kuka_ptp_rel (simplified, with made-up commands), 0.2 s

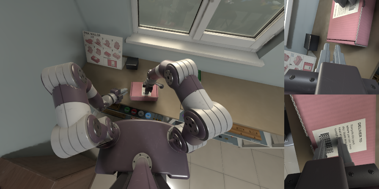R joints -22 11 57 77 13 29 -76, 419 -14 89, 6 14 -99, 100 -4 5, 28. L joints 23 -11 70 120 -56 -60 -72, 373 149 156, 74 -47 -49, -55 0 -83, 12. Torso joints 665. Base. Camera 6 4 763, 49 2 -87, 5 -100 0

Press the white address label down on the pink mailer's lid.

R: PTP_REL {A1 0.07, A2 -1.19, A3 -0.43, A4 0.74, A5 -0.33, A6 0.84, A7 0.32}
R: GRIP(28.0)
L: PTP_REL {A1 0.05, A2 -0.09, A3 -0.02, A4 0.12, A5 -0.03, A6 -0.03, A7 -0.03}
